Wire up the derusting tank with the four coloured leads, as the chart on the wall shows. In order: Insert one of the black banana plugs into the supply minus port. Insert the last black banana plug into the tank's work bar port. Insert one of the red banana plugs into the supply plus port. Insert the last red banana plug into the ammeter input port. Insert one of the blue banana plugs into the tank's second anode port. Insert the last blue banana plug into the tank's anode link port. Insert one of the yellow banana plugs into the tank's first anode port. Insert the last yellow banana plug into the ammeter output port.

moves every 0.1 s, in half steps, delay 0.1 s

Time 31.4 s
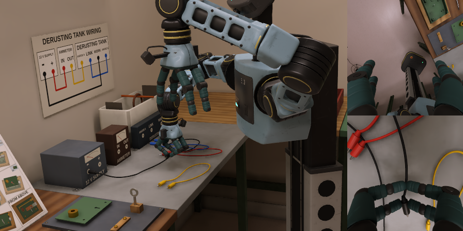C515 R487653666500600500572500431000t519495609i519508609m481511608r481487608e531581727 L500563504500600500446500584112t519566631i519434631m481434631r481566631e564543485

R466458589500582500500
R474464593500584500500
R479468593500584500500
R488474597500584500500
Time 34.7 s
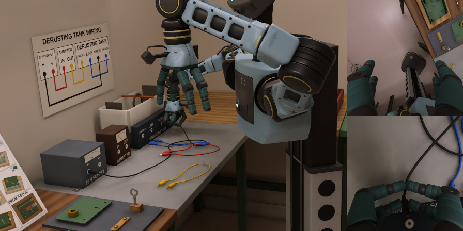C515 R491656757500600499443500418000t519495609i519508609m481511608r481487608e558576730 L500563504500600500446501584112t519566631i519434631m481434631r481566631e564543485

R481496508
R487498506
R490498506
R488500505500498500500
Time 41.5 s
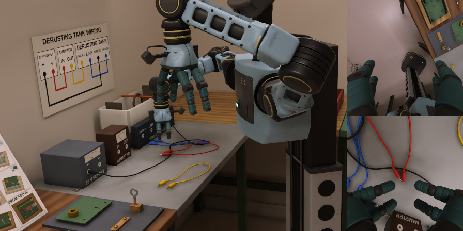C515 R481648692500600500506500400029t519477609i519523609m481523609r481477609e546576730 L500563504500600500446500584112t519566631i519434631m481434631r481566631e564543485

R533554543500496500500
R535556544e531500503
R527554535e520502502
R518548524500498500500e507504502
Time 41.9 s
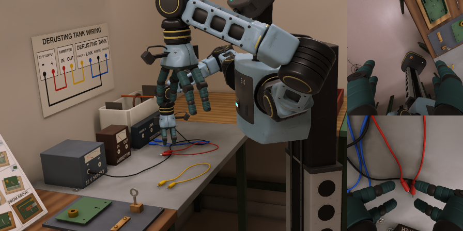C515 R486656698500600500508500400029t519477609i519523609m481523609r481477609e550576730 L500563504500600500446500584112t519566631i519434631m481434631r481566631e564543485

R509542514e496504501
R505536506
R502526506
R502516509
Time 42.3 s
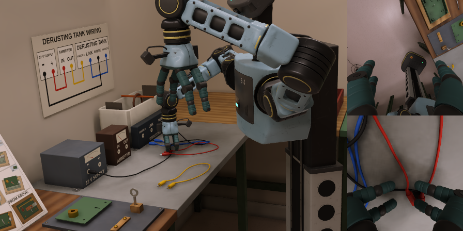C515 R487664701500600500509500400029t519477609i519523609m481523609r481477609e551577730 L499563504500600500446500584112t519566631i519434631m481434631r481566631e564543485

R502510514
R501508520
R499506524
R499502524
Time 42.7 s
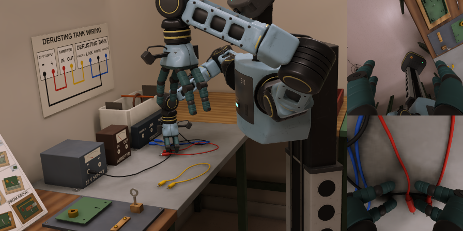C515 R487666703500600500509500400029t519477609i519523609m481523609r481477609e550577730 L500563504500600500446500584112t519566631i519434631m481434631r481566631e564543485

R500496516
R501488507
R499470493
R499452480
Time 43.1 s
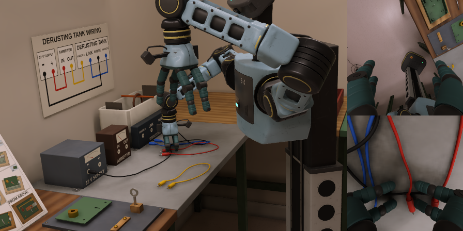C515 R487664706500600500509500400029t519477609i519523609m481523609r481478609e552576730 L500563504500600500446501584112t519566631i519434631m481434631r481566631e564543485

R491444461
R483444446
R474448435
R473454437
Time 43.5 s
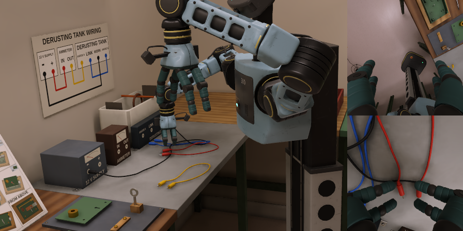C515 R485656699500600500509500400029t519477609i519523609m481523609r481478609e551576730 L500563504500600500446500584112t519566631i519434631m481434631r481566631e564543485

R481470456
R492484478
hold
hold
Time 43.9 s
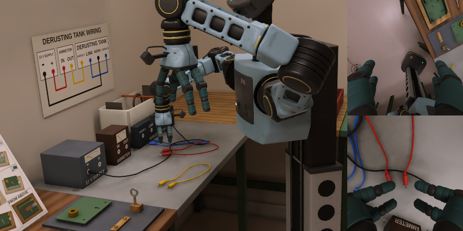C515 R482651691500600500509500400029t519477609i519523609m481523609r481478609e545577730 L500563504500600500446500584112t519566631i519434631m481434631r481566631e564543485

hold
R511518501500506500500i500499500r500501500
R521536500500510500500t500503498i500495497m500495498r500505497
R530554501500514500500t500501500i500499500m500499500r500501500
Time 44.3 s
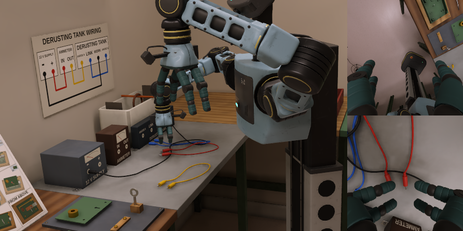C515 R482652692500600500507500400028t519477609i519522609m481523609r481478609e545577730 L500563504500600500446500584112t519566631i519434631m481434631r481566631e564543485

R533562501500514500500t500504498i500494497m500494497r500506497
R524558501500510500500t500500501i500501501m500500501r500499501
R516546500
R506534500498502501500m500502502
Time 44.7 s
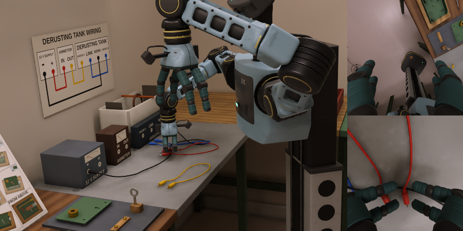C515 R487663692500600500500500400023t519480608i519519608m481519608r481481608e546577730 L500563504500600500446500584112t519566631i519434631m481434631r481566631e564543485

R503524500
R503514500
hold
hold
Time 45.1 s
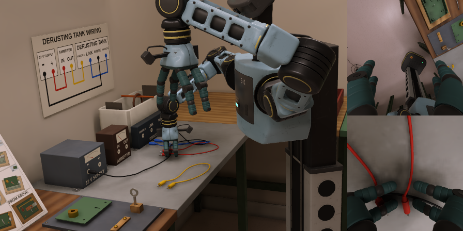C515 R487666692500600500499500400025t519479609i519521609m481520609r481479609e545578730 L500563504500600500446500584112t519566631i519434631m481434631r481566631e564543485

hold
Rt500504501i500496501m500496501r500504501
hold
Rt500505500i500495500m500495500r500505500
Rt500505500i500495500m500495500r500505500
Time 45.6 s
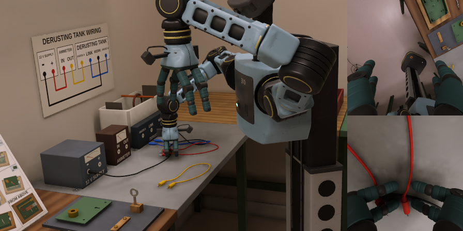C515 R488666692500600500499500400019t519483609i519518609m481517609r481483609e545578730 L500563504500600500446500584112t519566631i519434631m481434631r481566631e564543485

Rt500505500i500495500m500495500r500505500
Rt500504500i500496500m500495500r500504500
Rt500504501i500496501m500500501r500499501
Rt500504501i500496501
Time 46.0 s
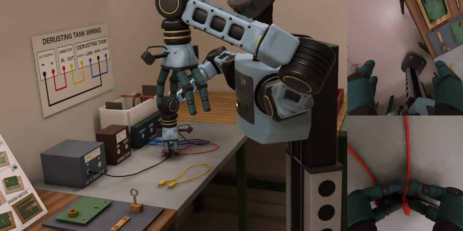C515 R487667692500600500499500400008t519488608i519512609m481513609r481487609e545578730 L500563504500600500446500584112t519566631i519434631m481434631r481566631e564543485

Rt500504500i500495500
Rt500505500i500495500
R501504502t500505500i500495500
Rt500501500i500499500m500499500r500501500
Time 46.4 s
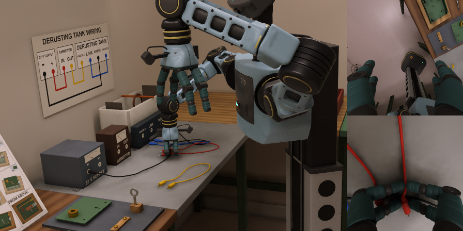C515 R487666692500600500499500400000t519493610i519509610m481514609r481485609e545578730 L500563504500600500446500584112t519566631i519434631m481434631r481566631e564543485

Rt500502498i500496498m500496498r500504498
Rt500503497i500494496m500493496r500507496
Rt500504497i500493495m500493496r500507496
hold
Ri500493496
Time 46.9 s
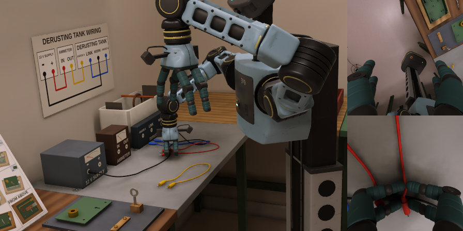C515 R487667692500600500499500400000t519493609i519509608m481512608r481487608e545578730 L500563504500600500446500584112t519566631i519434631m481434631r481566631e564543485

hold
hold
R497484500
R496462498500500503500
R490432495501500504500
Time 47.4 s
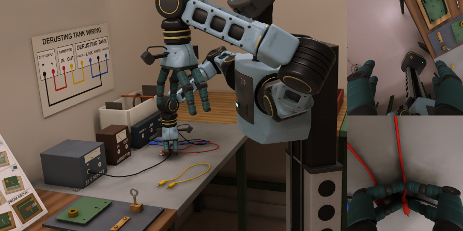C515 R487665692500600500499500400000t519493609i519509609m481512608r481487608e545578730 L499563504500600500446500584112t519566631i519434631m481434631r481566631e564543485

R491416492501500504500e527496501 Le500498500
R490406488500500506500
R489404483501500507500
R486396478499498511500
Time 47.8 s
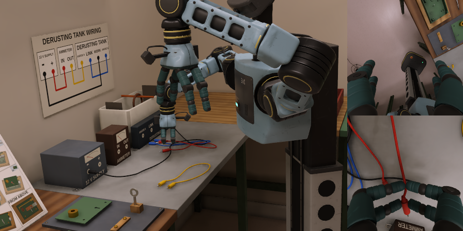C515 R485649690496600500499500400000t519493609i519509609m481512608r481487608e550576730 L500563504500600500446500584112t519566631i519434631m481434631r481566631e564543485

R485388470500498516500
R483382462498496520500
R485382455500496521500
R484382450500496521500
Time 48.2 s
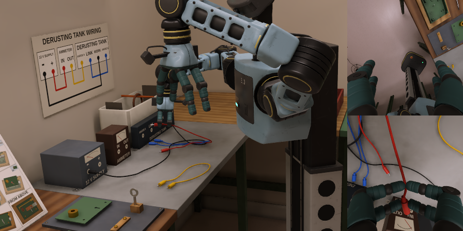C515 R482631685486599500501500400000t519493609i519509609m481512608r481487608e551576730 L500563504500600500446501584112t519566631i519434631m481434631r481566631e564543485

R483382449500496521500
R481382450500496521500
R483384449498496523500
R482384447498496523500
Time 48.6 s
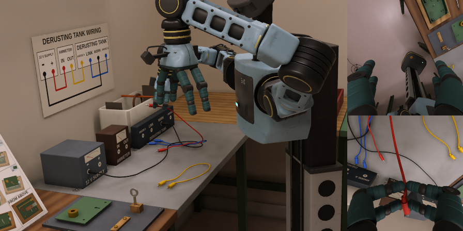C515 R478610676473596499503500400000t519493609i519508609m481512608r481487608e546575730 L500563504500600500446501584112t519566631i519434631m481434631r481566631e564543485

R482386445498496523500
R481388443498494520500
R481392440498494520500e419466472
R480394439497494518500e422456466
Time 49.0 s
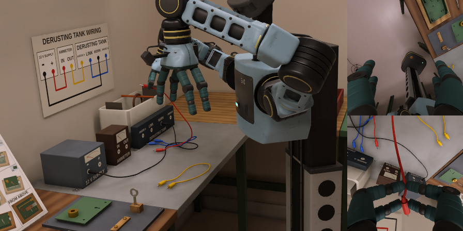C515 R474590666461592498506500400000t519493609i519508609m481512608r481487608e533572728 L500563504500600500446501584112t519566631i519434631m481434631r481566631e564543485

R480398439497494518500e425454461
R478400437499494517500e426452455
R479402434499494517500
R477404433497492518500
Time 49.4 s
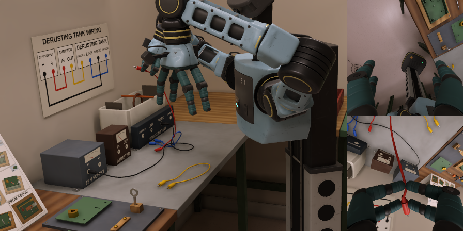C515 R470572655452588495509500400000t519493609i519508609m481512608r481487608e520564721 L500563504500600500446501584112t519566631i519434631m481434631r481566631e564543485

R477406433497492518500
R479406434497492518500e464436444
R479408434497494518500e475432445
R482418442499494517500e490434454
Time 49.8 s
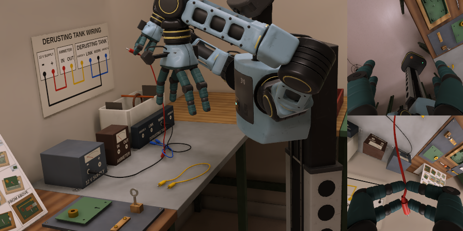C515 R465555643444582492514499401000t519493609i519508609m481512608r481487608e509555711 L499563504500600500446501584112t519566631i519434631m481434631r481566631e564543484

R487434453499496514500e496446461
R492458472
hold
hold
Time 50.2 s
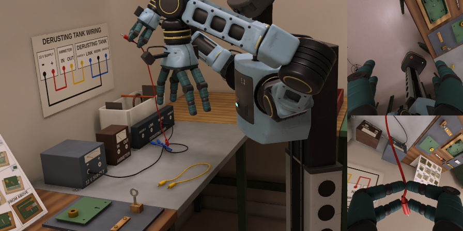C515 R463545635439578490516500401000t519493609i519508609m481512608r481487608e508545704 L500563504500600500446500584112t519566631i519434631m481434631r481566631e564543485

hold
hold
hold
hold
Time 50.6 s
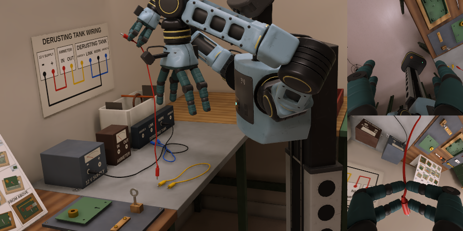C515 R463545635438578490516500401000t519493609i519508609m481512608r481487608e508544703 L500563504500600500446500584112t519566631i519434631m481434631r481566631e564543485

hold
hold
hold
hold
